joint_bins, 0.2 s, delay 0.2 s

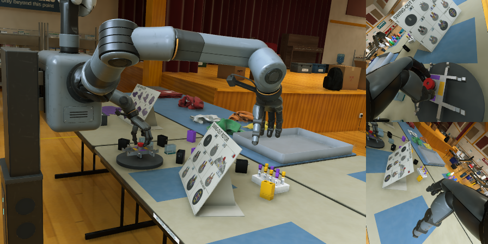R joints 58 124 -64 94 143 -63 -52, 440 -558 1182, -1 0 -100, 84 54 -1, 96, tips 17 -13 122, 29 106 123, 6 107 125, -18 107 121. L joints 16 88 -42 117 92 -32 -24, 480 313 902, -2 -1 -100, -66 75 1, 34, tips 16 -21 124, 26 -72 124, 6 -71 124, -13 -40 65. Torso joints 732. Base. Camera -249 -1249 1425, 51 83 -23, 86 -51 8

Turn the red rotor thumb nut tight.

128 128 128 127 128 128 128 255 128 128 128 128 128 128 128 128 128 128 128 128 85 92 169 136 40 90 219 90 128 128 128 128 128 128 128 128 128 128 128 128 128 128 128 128
